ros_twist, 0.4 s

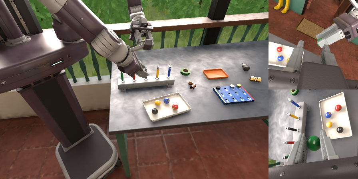R 333 330 249, -2 65 -76, 89 -34 -32, 30. L 264 414 308, 82 -45 -36, -40 -89 21, 41. Camera 682 6 588, -58 45 -68, 65 76 -4

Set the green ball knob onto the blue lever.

right_twist: {linear: {x: 0.035, y: 0.075, z: 0.134}, angular: {x: -0.03, y: 0.19, z: -0.45}}
right_gripper: {position: 0.020}
left_twist: {linear: {x: 0.062, y: -0.027, z: 0.010}, angular: {x: -0.02, y: -0.19, z: -0.11}}
left_gripper: {position: 0.041}
